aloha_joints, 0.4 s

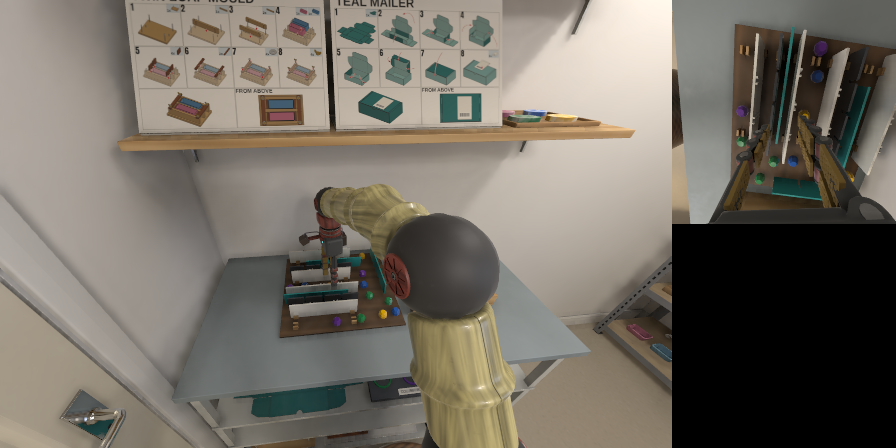R joints 0 8 17 88 0 67 92, 592 4 126, -1 -1 -100, 100 -2 -1, 45. Torso joints 36. Base. Camera 62 164 706, 79 -26 -56, -31 -95 0
[-0.007, 0.143, 0.296, 1.541, -0.005, 1.171, 1.602, 0.34, 0.036, 0.000, 0.000, 0.000]

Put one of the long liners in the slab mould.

[-0.050, 0.186, 0.286, 1.494, 0.006, 1.183, 1.818, 0.17, 0.036, 0.000, 0.000, 0.000]
